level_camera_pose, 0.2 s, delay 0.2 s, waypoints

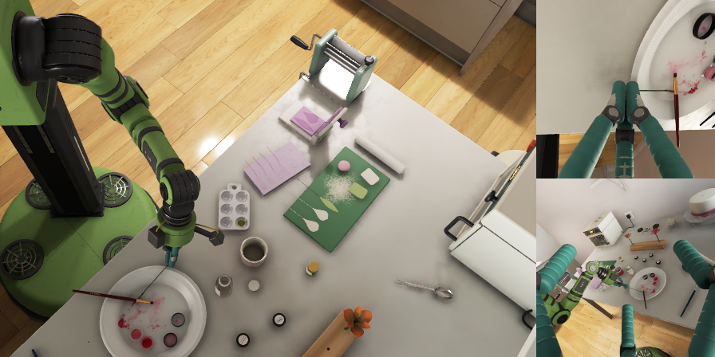R -532 754 215, 99 7 -14, -14 -4 -99, 102. L -105 1176 385, -10 93 -35, 28 -31 -91, 2. Camera 1215, 9 89 45, 100 -10 0
R367689304599507486486496401102 L474794346490593465528469409002

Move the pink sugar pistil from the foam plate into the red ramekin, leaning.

R367688304599507486486496401102 L474789354494596471526474407000
